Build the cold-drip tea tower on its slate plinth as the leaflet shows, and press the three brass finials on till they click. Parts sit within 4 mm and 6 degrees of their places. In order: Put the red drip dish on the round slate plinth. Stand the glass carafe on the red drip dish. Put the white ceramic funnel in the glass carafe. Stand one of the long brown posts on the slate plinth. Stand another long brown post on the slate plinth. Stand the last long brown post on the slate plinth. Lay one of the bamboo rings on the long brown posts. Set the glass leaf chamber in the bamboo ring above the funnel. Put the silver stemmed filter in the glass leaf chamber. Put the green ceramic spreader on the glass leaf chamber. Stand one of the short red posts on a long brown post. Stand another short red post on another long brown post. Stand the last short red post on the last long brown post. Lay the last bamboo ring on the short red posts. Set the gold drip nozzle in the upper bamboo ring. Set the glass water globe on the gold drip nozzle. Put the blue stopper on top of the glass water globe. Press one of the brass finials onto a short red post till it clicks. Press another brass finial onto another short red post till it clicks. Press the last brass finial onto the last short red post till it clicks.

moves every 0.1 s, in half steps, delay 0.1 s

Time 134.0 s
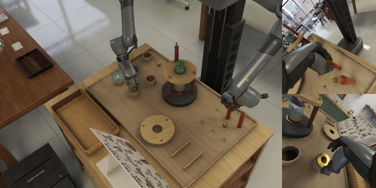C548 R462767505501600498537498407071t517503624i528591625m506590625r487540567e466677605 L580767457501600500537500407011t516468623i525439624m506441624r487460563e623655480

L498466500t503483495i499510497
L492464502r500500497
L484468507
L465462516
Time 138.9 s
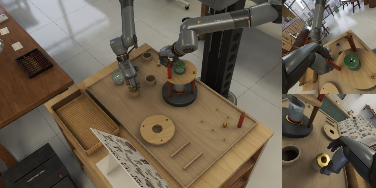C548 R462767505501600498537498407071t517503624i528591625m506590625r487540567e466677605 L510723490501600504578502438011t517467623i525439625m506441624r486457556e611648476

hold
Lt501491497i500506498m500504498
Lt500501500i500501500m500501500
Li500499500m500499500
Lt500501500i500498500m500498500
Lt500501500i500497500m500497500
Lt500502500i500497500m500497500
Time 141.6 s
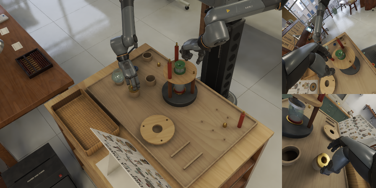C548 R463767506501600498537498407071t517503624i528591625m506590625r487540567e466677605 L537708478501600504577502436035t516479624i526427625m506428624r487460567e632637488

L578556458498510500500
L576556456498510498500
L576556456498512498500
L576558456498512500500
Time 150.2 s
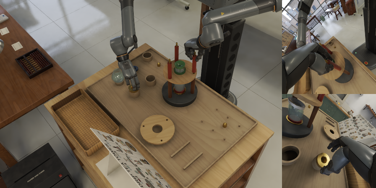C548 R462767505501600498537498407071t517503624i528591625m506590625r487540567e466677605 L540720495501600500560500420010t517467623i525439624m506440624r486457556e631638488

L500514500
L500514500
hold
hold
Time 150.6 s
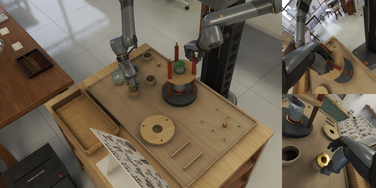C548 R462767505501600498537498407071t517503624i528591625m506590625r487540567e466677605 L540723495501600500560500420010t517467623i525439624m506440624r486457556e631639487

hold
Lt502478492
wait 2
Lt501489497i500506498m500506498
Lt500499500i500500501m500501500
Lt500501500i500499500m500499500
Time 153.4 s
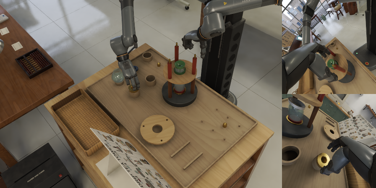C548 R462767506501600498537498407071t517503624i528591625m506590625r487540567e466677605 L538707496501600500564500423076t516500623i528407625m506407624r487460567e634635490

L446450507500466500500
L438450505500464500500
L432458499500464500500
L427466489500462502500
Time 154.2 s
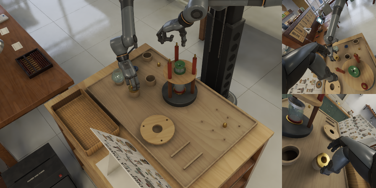C548 R462767505500600498537498407071t517503624i528591625m506590625r487540567e466677605 L510693491501600501594499467076t516500623i528407625m506407624r487460567e620642481

L453536444498462502500e465520484
L463544442498462502500e475516489
L471548441498464502500
L475554443500464500500
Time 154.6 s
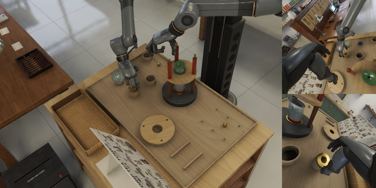C548 R462767505501600498537498407071t517503624i528591625m506590625r487540567e466677605 L502699481501600501600499491076t516500623i528407625m506407624r487460567e614645478

L481558443500462500500
L485560441498462500500
L489560442498462500500
L491562444498462500500
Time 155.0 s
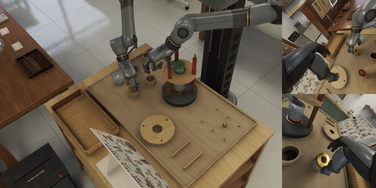C548 R462767505501600498537498407071t517503624i528591625m506590625r487540567e466677605 L497710469501600501598499518076t516500623i528407625m506407624r487460567e610650476

L493562442498462500500
L493562444498462500500
L495564446500462500500
L497566446500462500500
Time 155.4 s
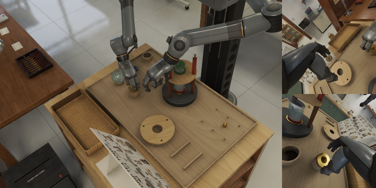C548 R462767505500600498537498407071t517503624i528591625m506590625r487540567e466677605 L495723457501600501589499545076t516500623i528407625m506407624r487460567e605658474

L497566446498464500500
L496564448498464500500e468536499
L496566448498462500500
L494564450498462500500
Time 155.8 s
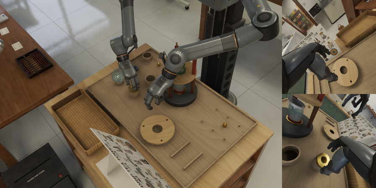C548 R462767505500600498537498407071t517503624i528591625m506590625r487540567e466677605 L494737445501600501574499567076t516500623i528407625m506407624r487460567e599666474

L494568454500462500500
L494568456500462500500
L494572460498462500500
L492576466498464500500
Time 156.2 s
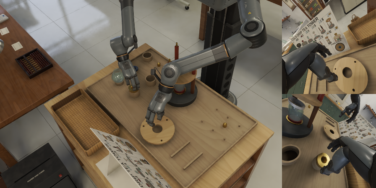C548 R462767505501600498537498407071t517503624i528591625m506590625r487540567e466677605 L492753434500600501549499587076t516500623i528407625m506407624r487460567e587679476

L491576474498464500500e441546525
L491576484498464500500
L494568492500470500500
L500556498500476498500
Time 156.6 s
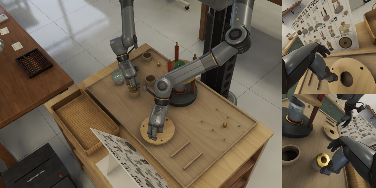C548 R462767505501600498537498407071t517503624i528591625m506590625r487540567e466677605 L490769429500600501524499597076t516500623i528407625m506407624r487460567e575689482

L502534500498484498500
L502514500498494500500
hold
hold
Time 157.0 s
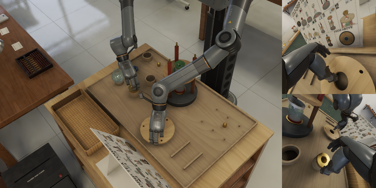C548 R462767506501600498537498407071t517503624i528591625m506590625r487540567e466677605 L490775428501600500515500599076t516500623i528407625m506407624r487460567e572692485

L500500502
hold
hold
L498518500
L498536500
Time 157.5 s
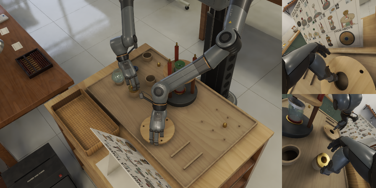C548 R462767505501600498537498407071t517503624i528591625m506590625r487540567e466677605 L490776428500600500515500599076t516500623i528407625m506407624r487460567e571693486

L498542502
L498534500
L498520500
L500506500
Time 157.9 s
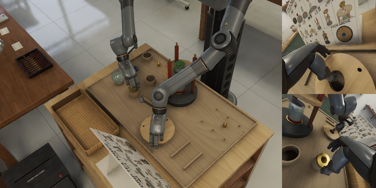C548 R462767505501600498537498407071t517503624i528591625m506590625r487540567e466677605 L490783429501600500515499599076t516500623i528407625m506407624r487460567e568696489

hold
hold
hold
Lt500494500i499505500m500505500
hold
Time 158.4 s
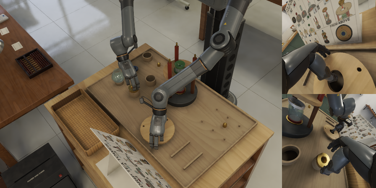C548 R462767505501600498537498407071t517503624i528591625m506590625r487540567e466677605 L490784429501600500515500599076t516500623i528407625m506407624r487460567e567697490

Lt500494500i499505500m500505500
Lt500494500i499505500m500505500
Lt500494500i499505500m500505500
Lt500495500i500505500m500505500
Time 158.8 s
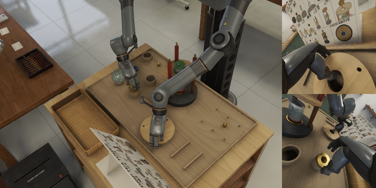C548 R462767505501600498537498407071t517503624i528591625m506590625r487540567e466677605 L490784429501600500515500599062t516492623i527414625m506414624r487460567e567697490

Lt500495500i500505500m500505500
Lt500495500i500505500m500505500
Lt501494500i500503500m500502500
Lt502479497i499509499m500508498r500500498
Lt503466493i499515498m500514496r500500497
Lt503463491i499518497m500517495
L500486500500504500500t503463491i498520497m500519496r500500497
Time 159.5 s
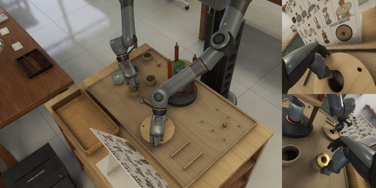C548 R462767505501600498537498407071t517503624i528591625m506590625r487540567e466677605 L490784429501600500515500599052t517487623i527418625m506418624r487460565e567697490

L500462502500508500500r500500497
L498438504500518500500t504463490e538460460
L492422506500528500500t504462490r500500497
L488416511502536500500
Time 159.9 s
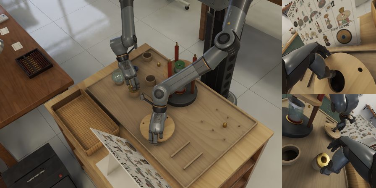C548 R462767505501600498537498407071t517503624i528591625m506590625r487540567e466677605 L489777429501600500522500598051t515487623i527419625m506419624r487460562e572692485

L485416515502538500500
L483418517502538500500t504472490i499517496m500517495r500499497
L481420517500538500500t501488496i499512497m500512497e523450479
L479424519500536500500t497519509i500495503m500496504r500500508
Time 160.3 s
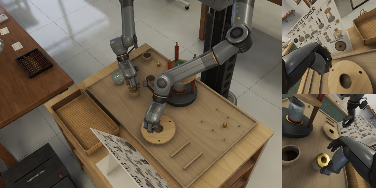C548 R462767505501600498537498407071t517503624i528591625m506590625r487540567e466677605 L486757432500600500551500586000t520449614i525440621m506440619r487459558e582679477

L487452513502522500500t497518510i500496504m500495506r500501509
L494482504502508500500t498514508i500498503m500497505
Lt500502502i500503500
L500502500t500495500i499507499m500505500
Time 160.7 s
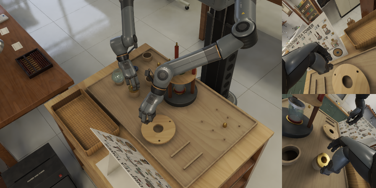C548 R462767506501600498537498407071t517503624i528591625m506590625r487540567e466677605 L483749434501600500562499578011t517465624i525437625m506438625r487460566e583676476

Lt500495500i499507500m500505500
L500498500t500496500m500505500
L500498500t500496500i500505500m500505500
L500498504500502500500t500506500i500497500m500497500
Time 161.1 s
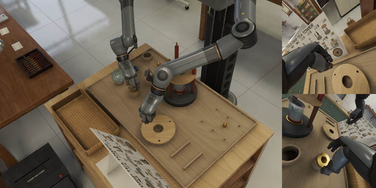C548 R462767505501600498537498407071t517503624i528591625m506590625r487540567e466677605 L483749434501600500562499579001t517460624i524443625m506443625r487460567e583676476

L499492514500510500500t500513500i501490500m500490500
L495488526500518500500t500518500i502484500m500484500
L492492542500526500500t500519500i502482500m500482500
L490504553500532500500t500519500i502482500m500482500
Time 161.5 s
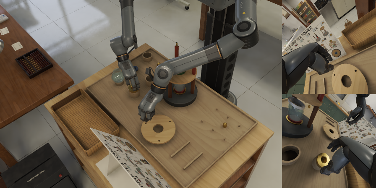C548 R462767505501600498537498407071t517503624i528591625m506590625r487540567e466677605 L482747438501600500569499572023t517473624i525433625m506433625r487460567e585674476

L490526549500536500500t500519500i502482500m500482500
L492544534500536500500t500519500i502483500m500482500
L495556512500536500500t500513500
L496562492500536500500
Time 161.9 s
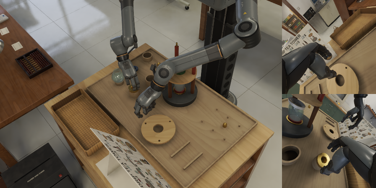C548 R462767506501600498537498407071t517503624i528591625m506590625r487540567e466677605 L480754447501600500586499552068t517495624i527411625m506411625r487460567e585677476

L497560476502536500500
L499556470500536500500
L497554474498536500500
L497554486500532500500
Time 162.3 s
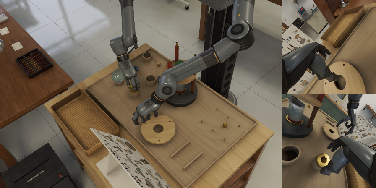C548 R462767505501600498537498407071t517503624i528591625m506590625r487540567e466677605 L480765443501600500595499530076t517500624i528408625m506407625r487460567e579679478

L498544494500524502500
L502536500500516500500
L502518502
hold
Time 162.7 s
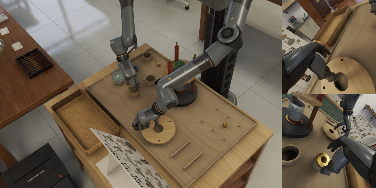C548 R462767505501600498537498407071t517503624i528591625m506590625r487540567e466677605 L480776441501600500599499511076t517500624i528408625m506407625r487460567e571686483

hold
hold
hold
L500518498
L500534498498502502500
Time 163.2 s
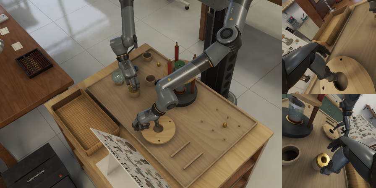C548 R462767505501600498537498407071t517503624i528591625m506590625r487540567e466677605 L480776441501600500599499511076t517500624i528408625m506407625r487460567e570687483

L500540502
L500532500500500500500
L500520500
hold
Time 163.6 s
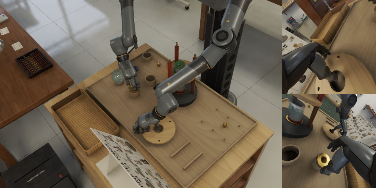C548 R462767505501600498537498407071t517503624i528591625m506590625r487540567e466677605 L480783441500600500599500511076t517500624i528408625m506407625r487460567e567691487

hold
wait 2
Lt500498500i500501500m500502500
Lt500496500i500503500m500505500
Lt500496500
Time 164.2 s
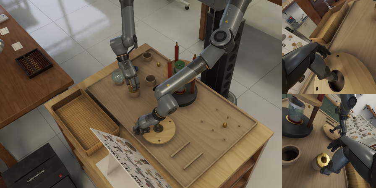C548 R462767505501600498537498407071t517503624i528591625m506590625r487540567e466677605 L480784441500600500599500511075t517499624i528408625m506408625r487460567e566692488

Lt500496500i500503500m500505500
Lt500496500i500503500m500505500
Lt500496500i500503500m500505500
Lt500496500i500503500m500505500
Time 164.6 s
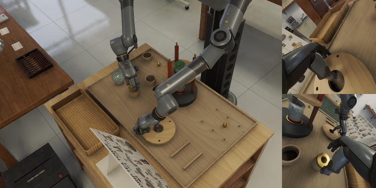C548 R462767505501600498537498407071t517503624i528591625m506590625r487540567e466677605 L480784441500600500599500511066t517495624i527411625m506413625r487460567e566692488

Lt500496500i500503500m500505500
Lt500496500i500504500m500505500
Lt500496500m500500499
Lt500501500i500504500
Li500504500
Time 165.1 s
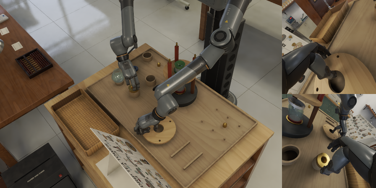C548 R462767505501600498537498407071t517503624i528591625m506590625r487540567e466677605 L480784441500600500599500511057t517491624i527418625m506417624r487460567e566692488

Li500504500
Lt500492500i500502500m500503500
Lt501477498i499508499m500510499r500500498
Lt502465493i499515498m500516497r500500497
L500496500t503464491i499518497m500517496
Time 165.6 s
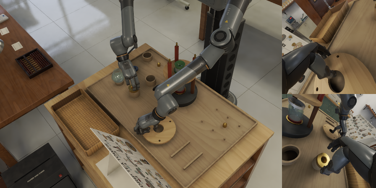C548 R462767505501600498537498407071t517503624i528591625m506590625r487540567e466677605 L480784441500600500599500511053t516488624i527419625m506419624r487460566e566692488

L502480502t504463490i498521496m500519495r500500497
L504460504r500500497e533464468
L514440509e550444458
L525428517500502500500r500500497e564434455
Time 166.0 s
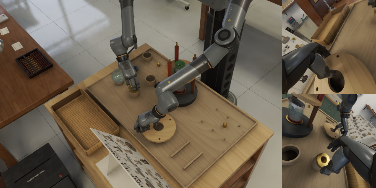C548 R462767505501600498537498407071t517503624i528591625m506590625r487540567e466677605 L481777441500600499599500511051t516487624i527419625m506419624r487460561e572685482

L535416524500506500500e572430459
L537408530500512500500e575432468
L537404530500518500500r500499498e569434479
L537404530502524500500
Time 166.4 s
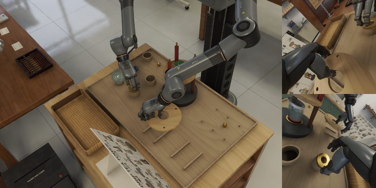C548 R462767505501600498537498407071t517503624i528591625m506590625r487540567e466677605 L489758447499600499600501503051t516487624i527419625m506420624r487459559e588671475

L535404530502526498500
L535402530502526498500r500499498
L536404532502526498500
L536406536502526500500
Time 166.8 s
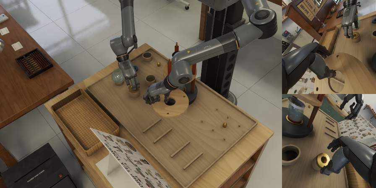C548 R462767505501600498537498407071t517503624i528591625m506590625r487540567e466677605 L497738454500600500599500485051t516487624i527419625m506420624r487458557e600660474

L534406538500526500500
L532408543500526498500e534452508
L530410549502526498500
L531414557502526500500
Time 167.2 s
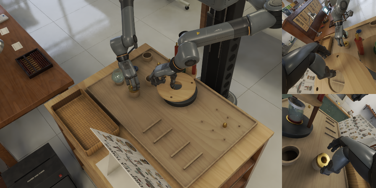C548 R462767505501600498537498407071t517503624i528591625m506590625r487540567e466677605 L504719463500600500594500467051t516487624i527419625m506420624r487458556e609650476

L529424569502526500500
L528436579502526498500
L524454589500526498500
L519472597500528500500
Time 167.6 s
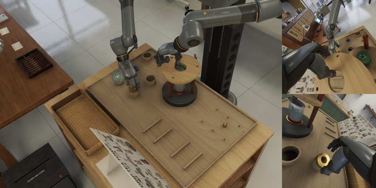C548 R462767505501600498537498407071t517503624i528591625m506590625r487540567e466677605 L509706477500600500588500452051t516487624i527419625m506420624r487458556e615646478

L515492601502528500500
L513504602502526500500
L512516596500524500500
L510522586500522500500
